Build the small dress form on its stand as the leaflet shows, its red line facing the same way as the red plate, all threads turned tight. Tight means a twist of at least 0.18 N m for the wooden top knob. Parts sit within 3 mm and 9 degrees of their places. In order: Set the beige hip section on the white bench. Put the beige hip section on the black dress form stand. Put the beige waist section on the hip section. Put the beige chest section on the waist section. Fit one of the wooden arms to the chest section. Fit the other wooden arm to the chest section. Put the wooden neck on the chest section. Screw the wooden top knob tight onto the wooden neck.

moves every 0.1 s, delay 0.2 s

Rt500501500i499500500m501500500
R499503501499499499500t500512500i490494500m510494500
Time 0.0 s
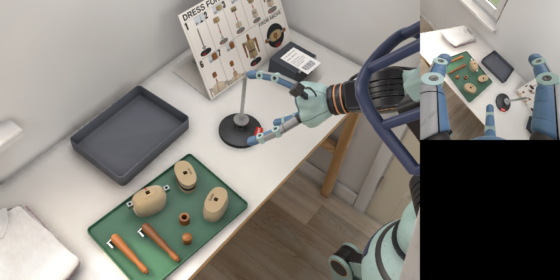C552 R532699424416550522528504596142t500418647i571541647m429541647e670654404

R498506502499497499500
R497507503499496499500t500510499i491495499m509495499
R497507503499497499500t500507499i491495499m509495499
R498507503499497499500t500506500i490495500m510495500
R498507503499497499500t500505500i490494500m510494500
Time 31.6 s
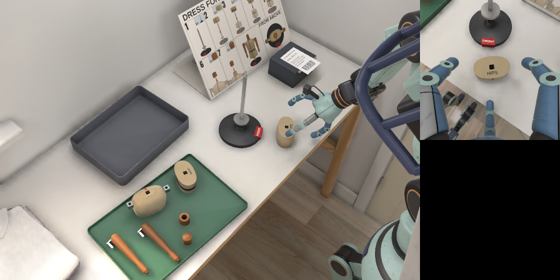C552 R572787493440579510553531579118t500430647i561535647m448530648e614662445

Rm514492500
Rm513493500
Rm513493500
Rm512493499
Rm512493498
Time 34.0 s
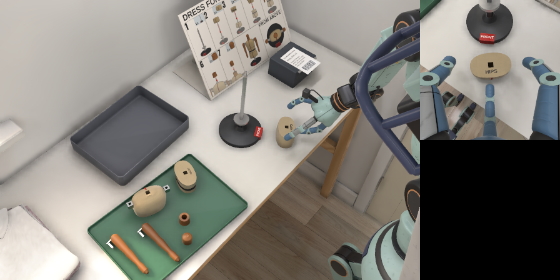C552 R572796494439579510553531579094t500426647i562536647m483509647e612668453

R497508500
R496507500
hold
hold
R500500500
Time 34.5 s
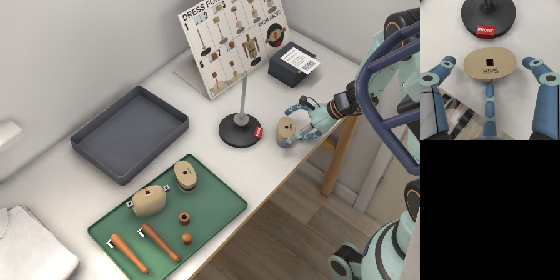C552 R571800494439579510553531579094t500426647i562536647m483509647e610671456

hold
Rt500510501i495497501m505497500
Rt500511502i492495502
Rt500510501i492495501
Rt500508500i494496501
Rt500506499i496498500
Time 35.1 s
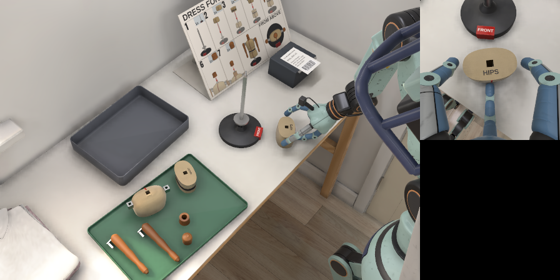C552 R571801494439579510553531579079t500436648i555532648m487507647e610671456

Rt500506499i496498500
Rt500505499i497498499
Rt500507499i497498499
Rt500509498i497498499
Rt500510498i496497499m501499499
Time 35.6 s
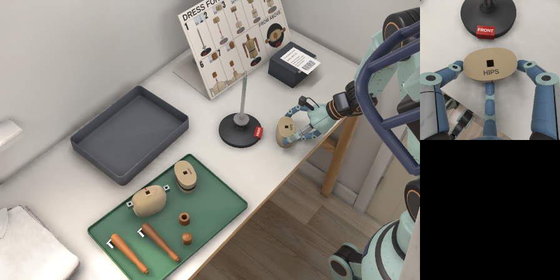C552 R571800494439579510553531579071t500443647i551530647m488507647e610671456

Rt500511499i494494500
Rt500511500i492492500m501497498
Rt500509501i492491500m501495498
R500499500t500507502i493490500m501494498
R500493500
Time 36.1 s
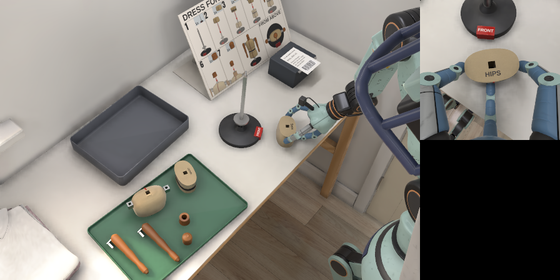C552 R571800494439579510553531579069t500446646i551531646m488508646e610671456

R500484501
R500472500t500500499i492494500m501504502
R500464500t500500498i491493500m503506501
R500467500t500501497m504507501
R500474501t500505498i492492500m501501500
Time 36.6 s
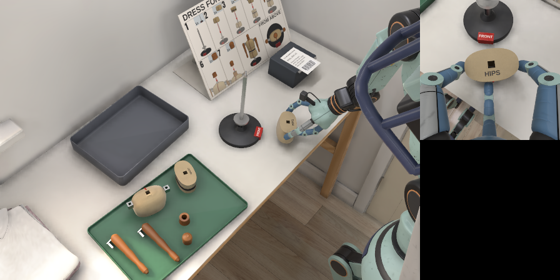C552 R571791494439579510553531579070t500444647i551530646m488506647e613664447

R500485501t500508500i492491500m499498500
R500495500t500511502i493490500m497494500
hold
hold
Rt500504501i498497500m501501499
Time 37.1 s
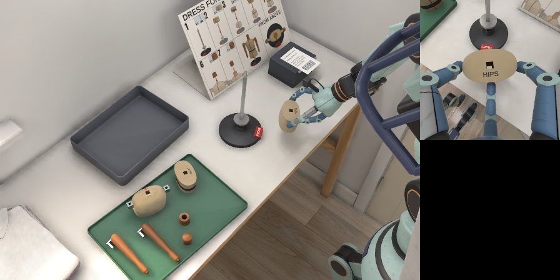C552 R571782494439579510553531579069t500443646i549529647m488507647e614660441

Rt500506501m502502499
Rt500507500m503503498
Rt500509499m501501499
R499498501t500509499i497496500m501500500
R495491504t500508498i497496500m499498501
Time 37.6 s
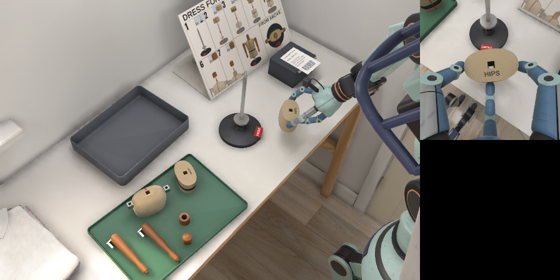C552 R571782494439579510553531579069t500446647i551532646m489508646e614660441

R490482508
R484473514500501499500
R478466518
R475462520500502499500
R475463520500504498500
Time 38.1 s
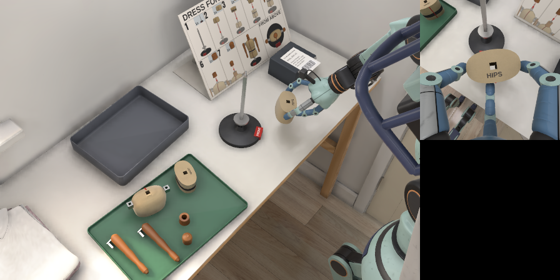C552 R565772499440579510554531578069t500449645i553533646m488507647e614657436

R475462521500504498500
R474462521499504499500
R474463521499504499500
R474464522500504498500
R473463522500504498500
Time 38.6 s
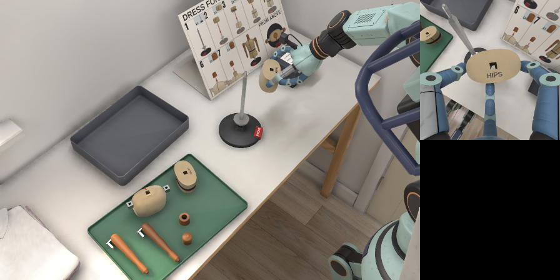C552 R550750512444582513560530574069t500449645i553533646m488507647e612656433

R473465522499504499500
R473467522499504499500
R474472521500503499500
R479484516500502500500
R486496511
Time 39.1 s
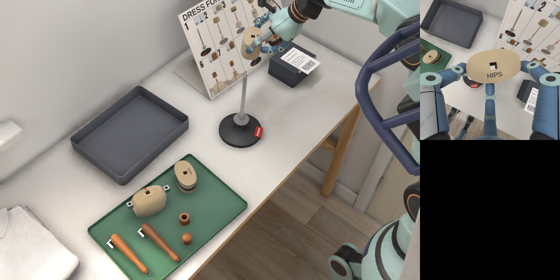C552 R536731524448584516566528569069t500449645i553533646m488507647e607661439

R493500506
hold
hold
hold
hold
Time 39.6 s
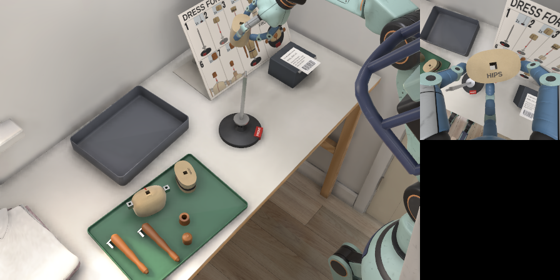C552 R532730527448584516567528569069t500449645i553533646m488507647e605663442

R501500491500501499500
R502499480
R503497471500502499500
R503498466499502498500
R503499462499502498500
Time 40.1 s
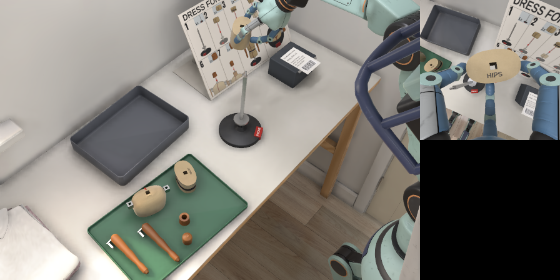C552 R533730521449584517568528568069t500449645i553533646m488507647e607659435

R504499462499502498500
R504501464499502498500
R504504467
R502508478
R501509489
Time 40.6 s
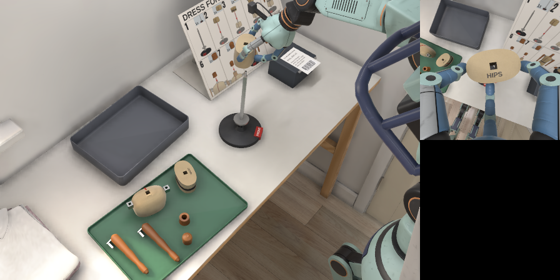C552 R535731499452586518572526564069t500449645i553533646m488507647e613652421

R500506496
R500502499
hold
R500500500
hold
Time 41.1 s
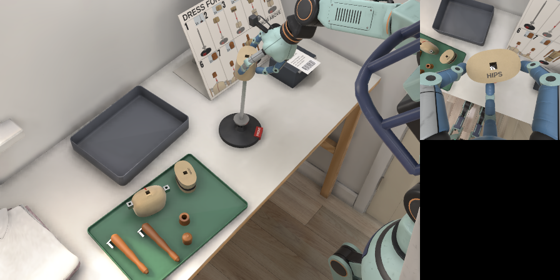C552 R535733496453586517572526564069t500449645i553533646m488507647e614652420

hold
R501503499499499500500
R501506499
R501507499499500501500
R500508499
R500509500
R500510500
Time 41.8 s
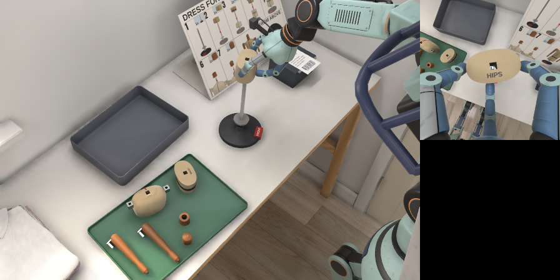C552 R535736496452586516571528564069t500449645i553533646m488507647e613652421

R500511500
R500514500
R500521500
R500526500
R501528500501500502500
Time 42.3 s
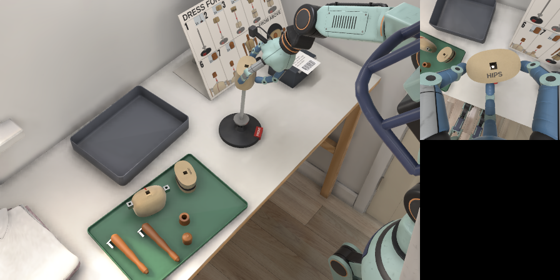C552 R535746496452586516571528564069t500449645i553533646m488507647e611653423

R501528500502500504500
R500528499502500505500
R500529499501500505500
R501529500501500504500t500496502
R501529500i496495501
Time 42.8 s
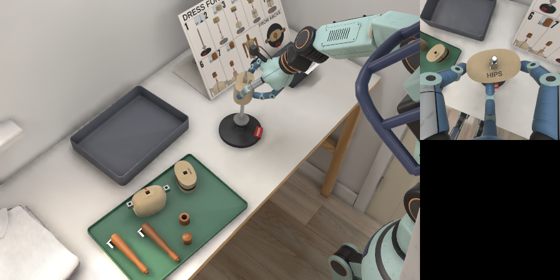C552 R535760496446582518569531565069t500449645i553533646m488507647e608656429

R500528500t500496502i497496501
R499529499m501500500
R499528499t500501500i498498500
R500528499t500502499m501501500
R500523499
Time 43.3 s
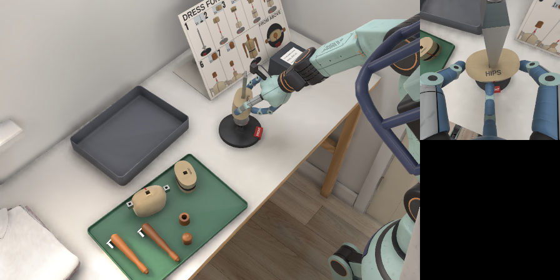C552 R535777496445581519569532565071t500444648i553532646m488506647e602661436

R500517499
R500512499
R500509499
R499505499
Ri498497501
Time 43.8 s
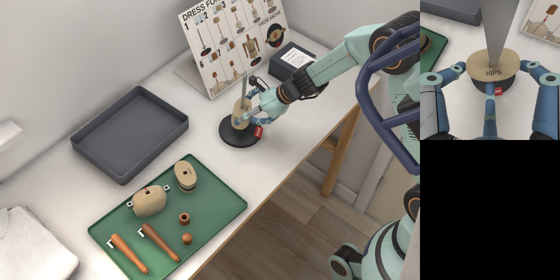C552 R535785496445581519569532565071t500446647i554532646m489507647e599665441

R500501500m499499500
R500501500
Rt500491500i504503500m496502500
Ri505504500
Rt500492500i506505499m496503500
Rt500494500i504502500m496502500
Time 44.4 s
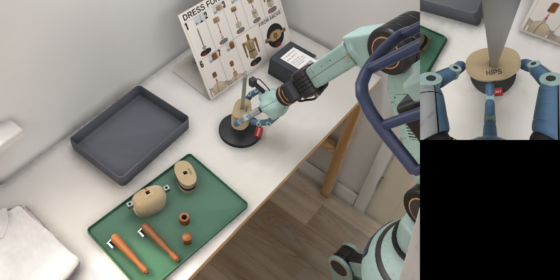C552 R535785496445581519569532565082t500438647i558535646m486509647e599665441

Rt500495500
Rt500495500i501499501m498501500
Rt500495500
Rt500495500
Rt500495500
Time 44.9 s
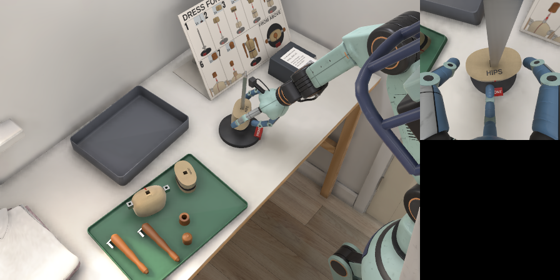C552 R535785496445581518569532565091t500431647i562536646m482510647e599665441

hold
Rt500498500
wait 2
R506496498t500502500
R513491496
R520485493
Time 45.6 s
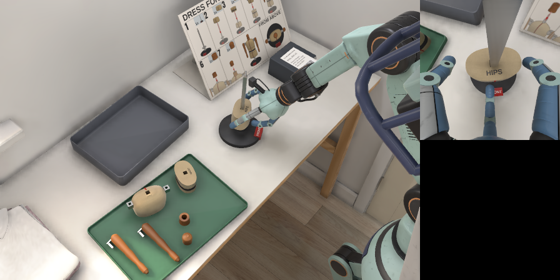C552 R536785496445581519569532565095t500426647i562536647m482510647e599665441

R523480492
R523477493
R520477493
R515480495
R510484497
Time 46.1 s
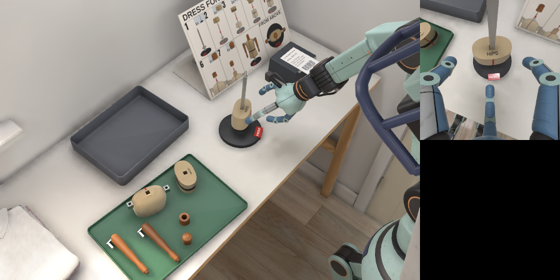C552 R548774492444581519569532565094t500427647i562536647m482510647e609657431

R505492498
R502497500
hold
hold
hold
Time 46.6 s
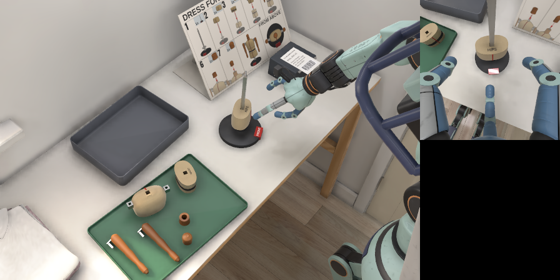C552 R551769491445581518569532565094t500427647i562536647m482510647e612654427

R498500489500498500500t500506500i496497500m460523500
R495501478500495500500t500505500i497498500m459524500
R488503469501493500500
R481506463501492500500m486508497
R475508463500491500500
R470508465500490500500
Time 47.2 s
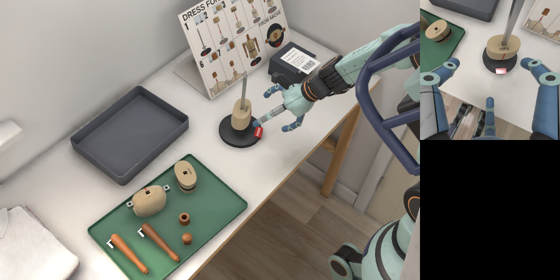C552 R546770480443581515563531571117t500432647i559534647m444532647e611653424

R465509469500490500500
R462510473500490501500
R459510477500490501500
R457511480500490501500
R456511484500490501500
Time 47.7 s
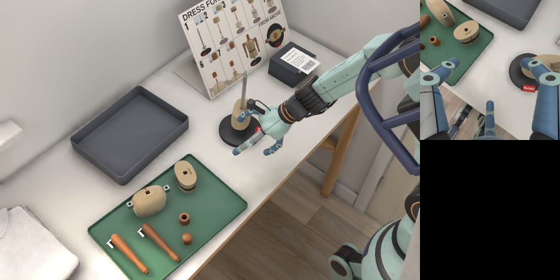C552 R525776461442581504548530582119t500433647i559534647m441534647e602657425

R455512487501490501500
R456514491501490501500
R458515494500491501500
R467516497500493500500
R480515499500495500500
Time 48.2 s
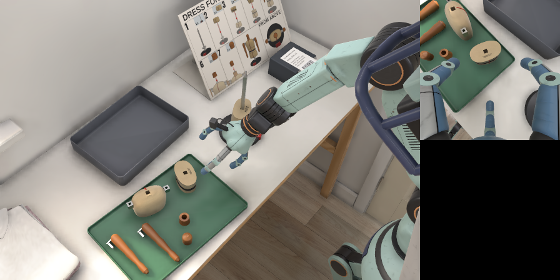C552 R501784454442581494532529590119t500433647i559534647m441534647e586667430

R491509500500497501500
R497502501
hold
hold
Rt500498500i501501500m508495500
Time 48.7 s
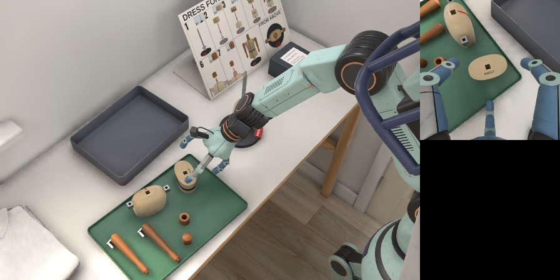C552 R496788454442581491527529592119t500433647i559534647m441534647e581671432

Rm518490502
Rm515491502
Rm512493502
Rm512493501
Rm512493501
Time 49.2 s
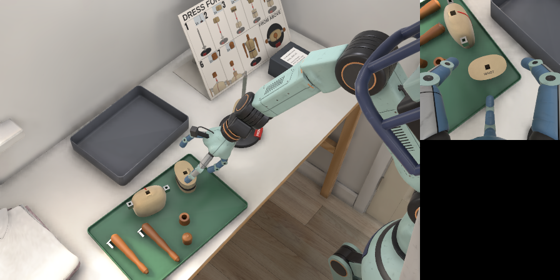C552 R496788454442581491527529592109t500431647i560535647m457525648e581671432

Rm512493500
Rm512493500
Rm512493499
Rm512493498
Rm512493498
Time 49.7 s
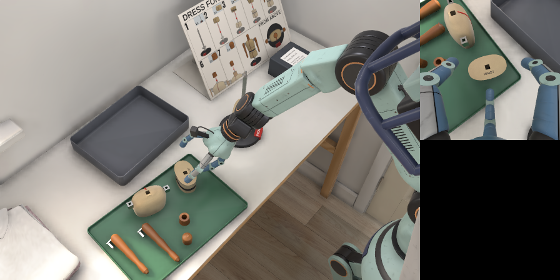C552 R496788454442581491527529592095t500430647i560535647m475514649e581671432

hold
hold
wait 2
Rt500499500
hold
hold
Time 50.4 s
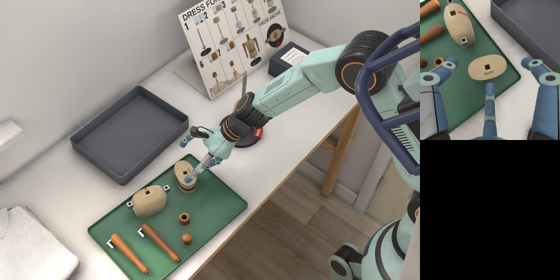C552 R496788454442581491527529592087t500429647i560535647m487507647e581671432

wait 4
R501507498500501500500t500498500
R502515495500502500500
R502520495500503500500t500499500
R502522497
R500517499500501500500
R498511500
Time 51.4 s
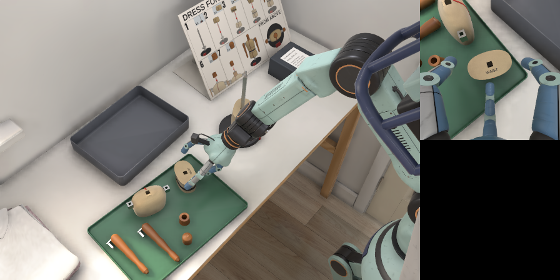C552 R496796452441581493530530591088t500428647i560535647m487507647e578675434

R497508500
R496506500
R498504499
hold
R500500500
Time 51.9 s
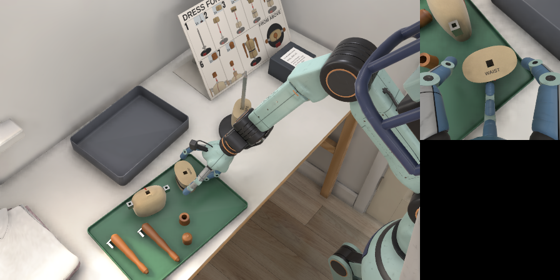C552 R495800452441581493530530591088t500428647i560535647m487507647e575678435

hold
Rt500510501i494496501m503498500
Rt500511501i491495501
Rt500511501i491495501
Rt500509499i493496500
Rt500507499i495497499
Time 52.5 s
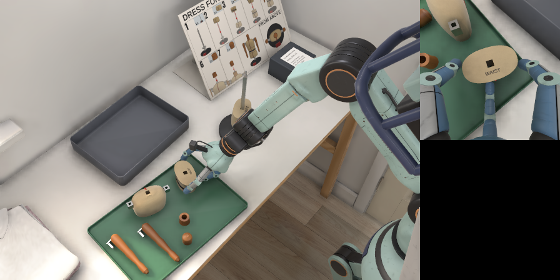C552 R495800452441581493530530591073t500438648i552530648m489506647e575678435

Rt500507499i496497500
Rt500508499i495497500
Rt500509498i494496499m500500499
Rt500510498
Rt500509499i493494500m501499498
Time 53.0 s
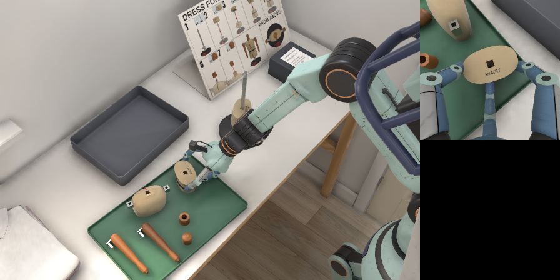C552 R495800452441581493530530591064t500447646i548529647m490506647e575678435

Rt500509500i492491500
Rt500508502i493489500m502497499
hold
R500499500
R500492500
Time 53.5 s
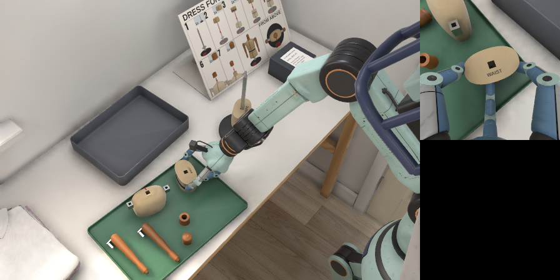C552 R495800452441581493530530591064t500448648i549528647m490506646e575678435

R500483500t500499499i496497500m500500501
R500473500t500499498i493495500
R500465500t500499497i491493500m499500501
R500466500t500502497i492492500
R500474500t500506499i492491500
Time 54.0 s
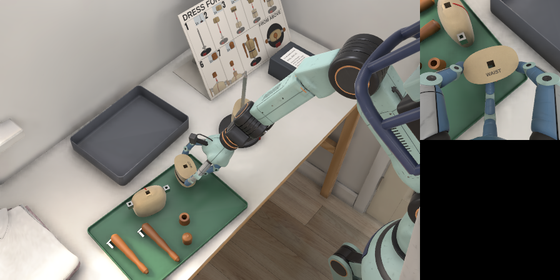C552 R495789452441581493530530591066t500444646i547528647m490506647e581671431

R499485500t500511500i494491499m500500499
R499495500
hold
Rt500504502i499497500m501500500
Rt500505503i497495500m501499500
